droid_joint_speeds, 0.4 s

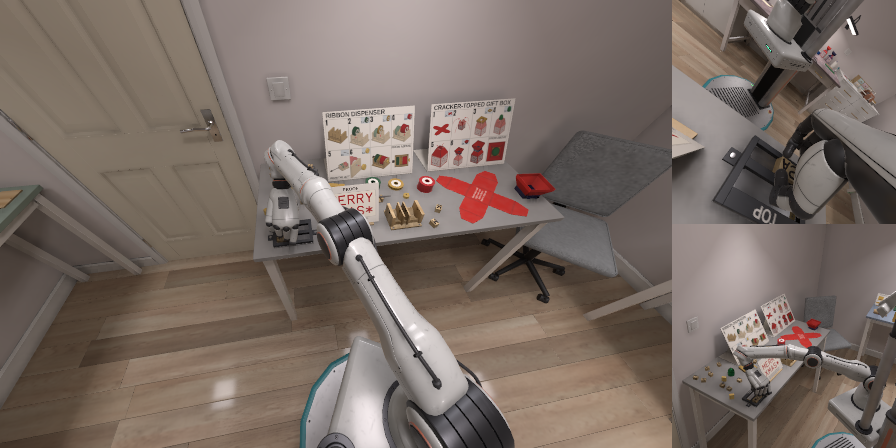R joints -48 70 32 -40 144 145, 446 504 25, -3 7 -100, -90 -44 0, 11, tips 24 43 155, 25 88 157, 9 64 89, -15 61 79, -32 59 72. Torso joints 460. Base. Camera 14 184 721, 60 21 -77, 33 -95 0

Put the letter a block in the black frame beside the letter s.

[0.00, 0.03, -0.04, -0.02, 0.03, -0.02, 1.00, 0.000, 0.000, 0.000, 0.000, 0.000, 0.000, 0.000, 0.000, 0.000, 0.000, 0.000, 0.000, 0.000, 0.000, 0.000, 0.000, 0.000, 0.000, 0.000]
